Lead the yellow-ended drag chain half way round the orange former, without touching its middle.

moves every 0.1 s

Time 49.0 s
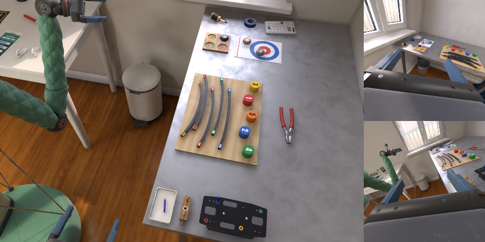C554 R452677309523511597596511476110e357762237 L429671512598513516515510402110e356774449

R499499499 L499498499
L499499499
R499500499e497497502 Le498498493
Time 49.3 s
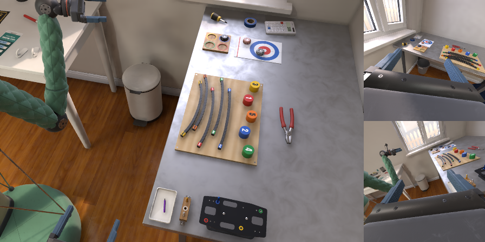C554 R452677309523511597596511476110e357762236 L429671512598513516515510402110e356774449

Re493494503 Le495494487
Re489490504 Le492491483
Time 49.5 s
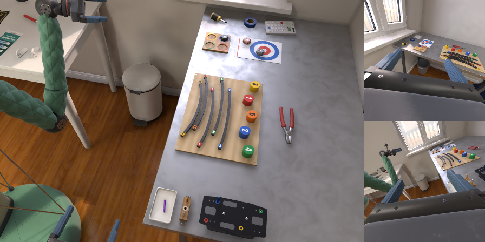C554 R453677309523511597596512476110e355761237 L429671512598513516515510402110e355773447

Re488489504 Le491490481
Re489488504 Le491489481
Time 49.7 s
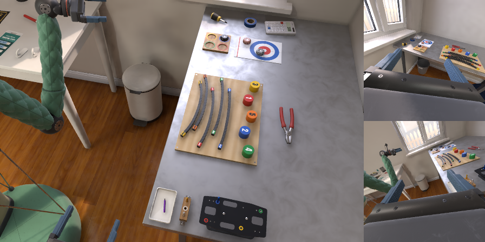C554 R452677309523511597596511476110e353759238 L429671512598513516515510402110e353771443

Re489488504 Le492488482
R499498499e491490503 Le494490484
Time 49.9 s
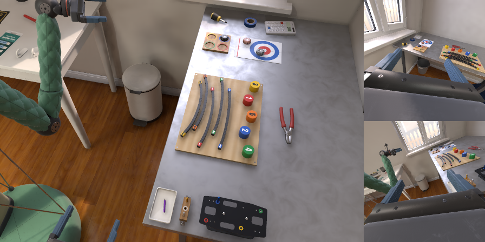C554 R452677309523511597596511476110e350756238 L429671512598513516515510402110e351768439

Re494492503 L498498499e496492488
Le498496494
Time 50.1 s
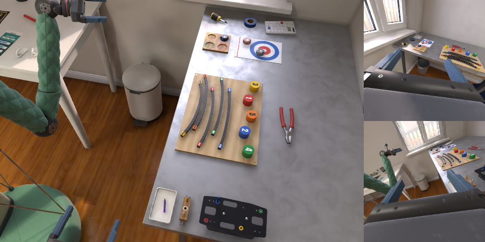C554 R452677309523511597596511476110e348755239 L428671512598513516515509402110e350766437

hold
hold
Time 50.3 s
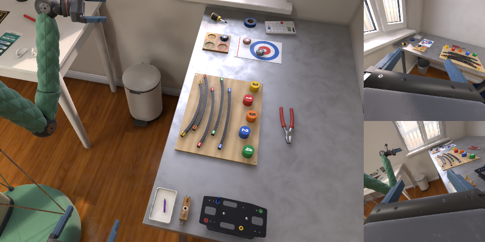C554 R452677309523511597596511476110e348754239 L428671512598513516515510402110e350766436

R499498500
L499498500
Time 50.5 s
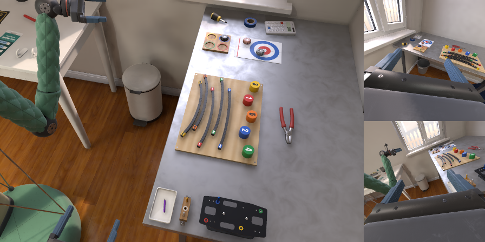C554 R452677309523511597596511476110e348754239 L428671512598513516515510402110e350766437

hold
R500500502500500500460 L503499498500501500460
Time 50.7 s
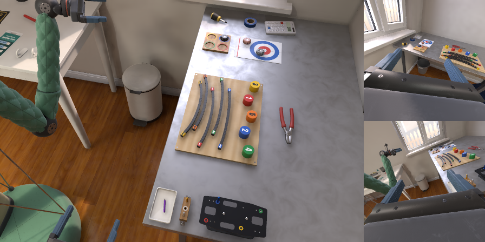C554 R452677309523511597596511476110e348754239 L429671512598513516515510402110e350766437

R504502508499501500460 L510501496501503501460
R509505519498503500460 L521506492501507502460
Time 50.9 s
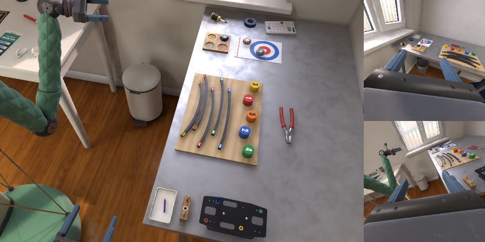C554 R454678312524512596596511475076e349754240 L432671511598514513512511401076e350766437

R515509532496504501460 L534511488501511504460
R520512540495505502460e517501519 L544515485502514505460
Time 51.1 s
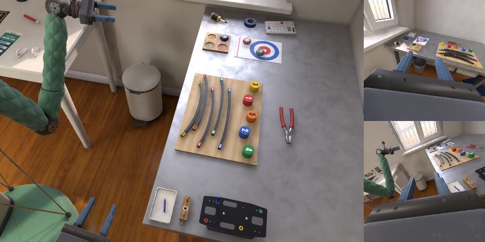C554 R458680320526516595595511472037e351754242 L440674508598517504503511401047e351765439

R522514543495506502500e518502524 L549516484503516505470
R522515545495507501500e518502526 L550517483503517505500
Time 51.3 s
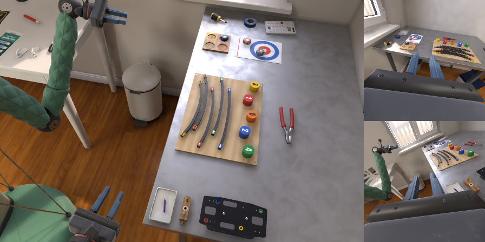C554 R463684329530519593594512467029e355755247 L451679505598521493490513401028e353764442

R522515544494507501500e519501524 L548517482502518506500
R522515544494507502500e520500526 L548517481502518506500
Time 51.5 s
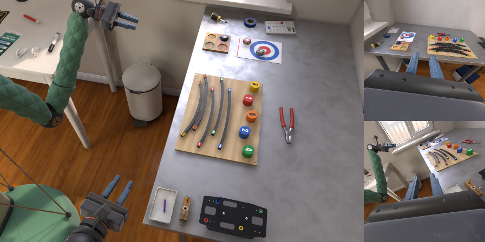C554 R468687339534524591592511462029e358755252 L461683502595525481477514404028e355763446

R522516543494507502500e519500528 L547517482503518506500
R522516541494507501500e518499529 L546518482503518506500
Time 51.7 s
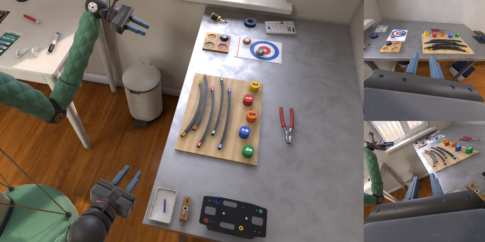C554 R473691348538528588590511457029e362755257 L472687498591530470464515408028e359760451

R521516541494507501500e517499530 L544517482503519506500
R520515538494507502500e517498529 L541517483502518506500
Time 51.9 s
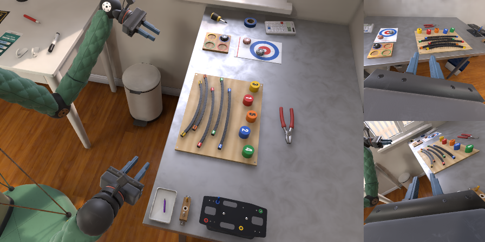C554 R477694357542532585588510453029e365755264 L481691495584534458451514414028e363757456

R519516537494508502500e516498530 L539517484503518506500
R518515535494507502500e515498530 L538517484503518506500
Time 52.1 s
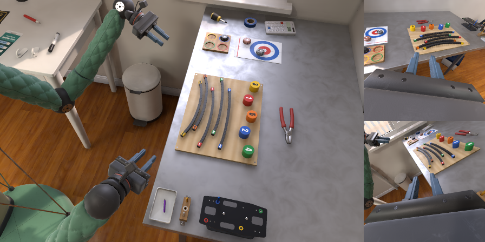C554 R481698364546536581585509448029e369755270 L490695492577539449440514421028e367754461

R518515534494507501500e514497530 L536517484503518506500
R518515533494507501500e514496530 L535517484503518506500
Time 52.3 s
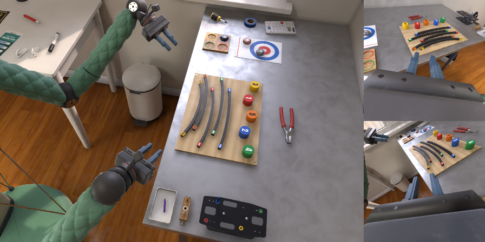C554 R486702372550540577582507443029e371754276 L498700488567543440429512430028e373750466

R517516531494507502500e512496530 L532517485503518506500
R516516530494507502500 L530517486502518506500
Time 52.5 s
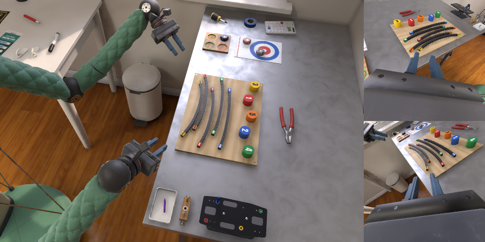C554 R490705379552544573579506439029e373754282 L505704485556547432420510440028e378745469

R515515528494507502500 L529516486502518506500e526471526
R514515526494507501500 L527517486503518505500e523468530
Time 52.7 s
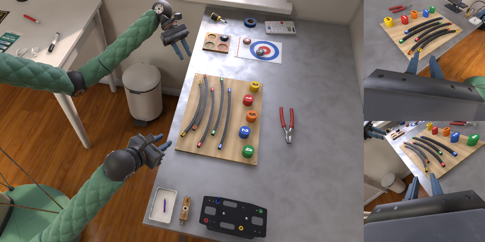C554 R493709384555548568576505435029e375753287 L511708482545550426413507452028e384740474

R514515526494507501500 L525517487503518505500e523464533
R513514522494507502500 L522516488503516506500e522463530
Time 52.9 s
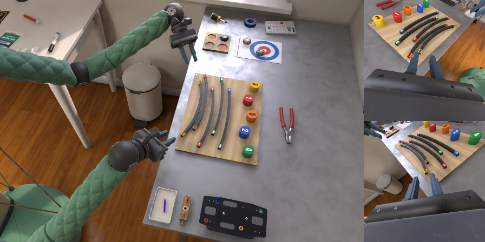C554 R496713390558551563573502431029e377752293 L517712480533553422407504464028e388733481

R510512518495506502500 L517513490503514505500e521465526
R507508513496504501500 L512509492502510503500e519472516
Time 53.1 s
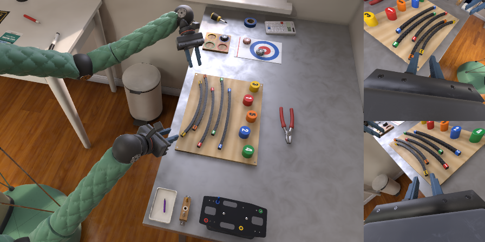C554 R498715394560555559570501428029e378751297 L520715478523556420404501473028e392726486

R504505507498503500500 L507505495501506502500e515483506
R501501503 L503501497501503501500
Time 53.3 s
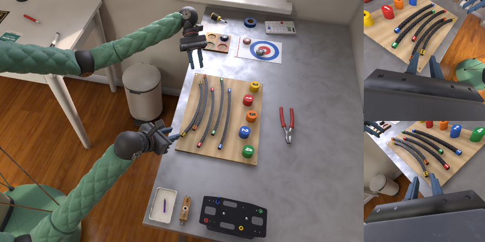C554 R499716395561555557569500427029e379750299 L522717477519556420403500477028e394722488

R499500501
R499498500500500500500
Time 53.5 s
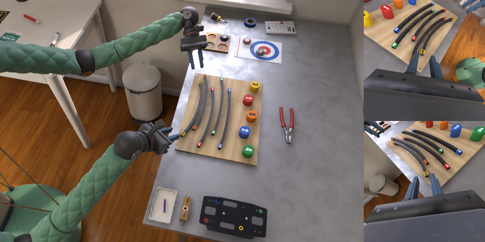C554 R499717395561555557569500427029e379751299 L522717477519557420403500477028e394722489

L499498499500500500500
hold
hold
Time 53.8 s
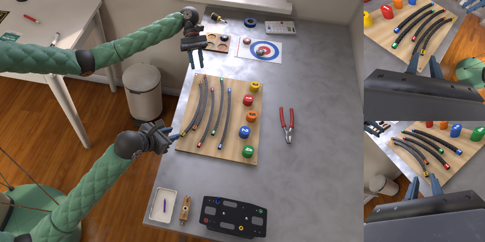C554 R499717395561555557569500427029e379751300 L522717477519557420403500477028e395721488

hold
R498496499 L498496498
hold
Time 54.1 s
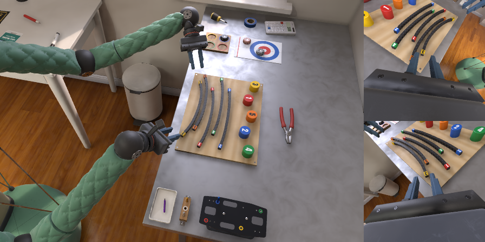C554 R499716395561555557569500427029e379751300 L522716477519557420403500477028e395722488

hold
hold
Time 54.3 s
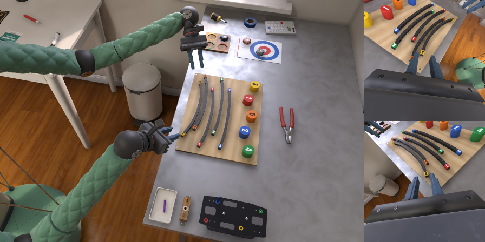C554 R499716395561555557569500427029e379751299 L522716477519557420403500477028e395722488

R502501501500498500500 L499501495
R506504503500496500500 L500504491
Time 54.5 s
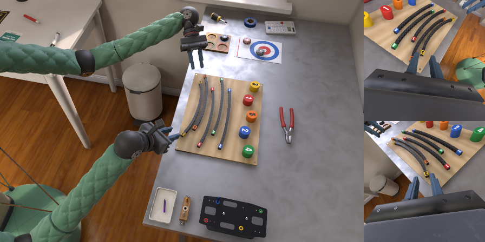C554 R500716396560555558569500428029e379750299 L522716476519557420403500477028e395722488

R510508506500494500500 L501508485
R512511509500491500500 L501510483
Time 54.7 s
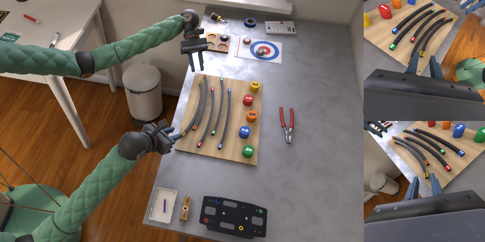C554 R502718397558555560572500431029e381749298 L522718474519557420403500477028e394723487

R511513509500491500500 L501512483
R509513507500492500500 L501512485
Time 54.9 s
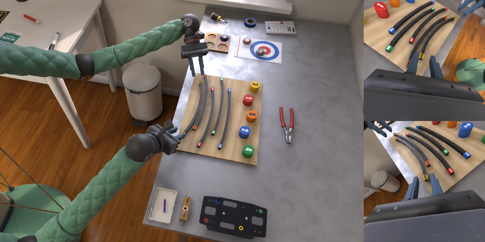C554 R505722399553556564577500436029e384747297 L523722470519557420403500477028e394725485

R505511506 L501511489
R503509505500498500500 L500509492
